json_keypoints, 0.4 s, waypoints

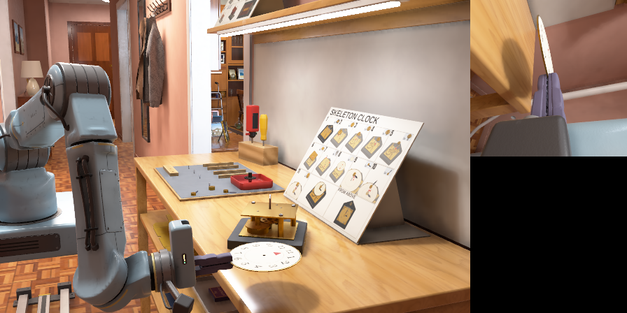R 409 -527 64, 99 -8 6, -6 0 100, 0. Base. Camera 180 -1253 387, 32 93 -19, 95 -32 0
{"arm": {"points": [289.8, -516.8, 56.4, 409.8, -526.6, 53.3, 408.6, -526.5, 73.8]}, "base": [0.0, 0.0, 0.000]}

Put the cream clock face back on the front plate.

{"arm": {"points": [363.3, -498.8, 83.3, 473.0, -449.4, 87.7, 471.2, -451.2, 107.5]}, "base": [0.0, 0.1, 0.000]}
